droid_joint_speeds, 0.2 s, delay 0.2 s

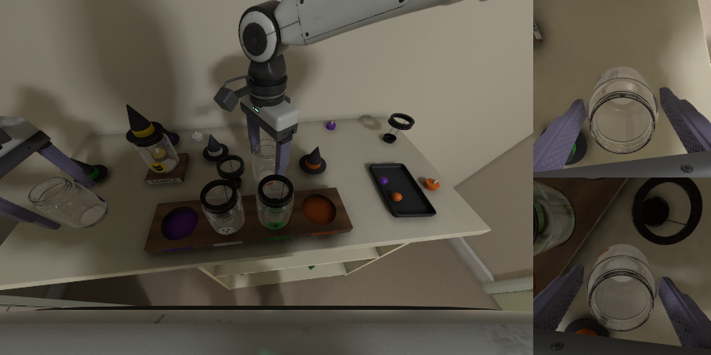R joints 125 3 -124 85 131 -68 117, 455 -1 977, -1 -1 -100, 82 58 -1, 94. L joints 104 89 -92 119 96 -101 115, 338 421 976, 0 0 -100, -100 9 0, 93. Torso joints 346. Base. Head 0 52. Camera 145 0 1307, 61 0 -79, 0 -100 0

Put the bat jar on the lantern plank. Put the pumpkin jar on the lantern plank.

[0.00, 0.00, 0.00, 0.00, 0.00, 0.00, 0.00, 0.56, 0.00, 0.00, 0.00, -0.01, 0.01, -0.01, -0.01, 0.69, 0.000, 0.000, 0.000, 0.00, 0.00, 0.00]
